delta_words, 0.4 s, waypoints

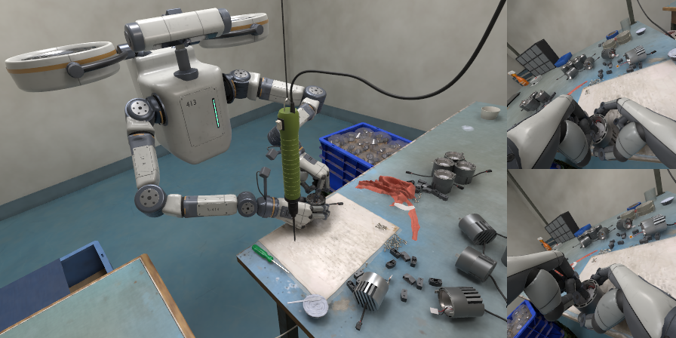R 127 580 698, 66 40 63, 69 1 -73, 51, tips 15 14 124, 23 79 125, 6 81 125, -10 43 56, -22 42 51. L 128 558 702, 3 98 -18, -88 12 46, 0, tips 21 -44 80, 17 -46 124, 6 -44 75, -10 -40 66, -22 -39 60. Camera 614, -6 52 85, 99 11 0

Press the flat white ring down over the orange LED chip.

R right 0 tipaway 0 close 15t498508499i500496500m500496499r500500500l500500500 L right 1 up 16 away 1 tipaway 0t500500500i499497501m500500500r500500500l500500500
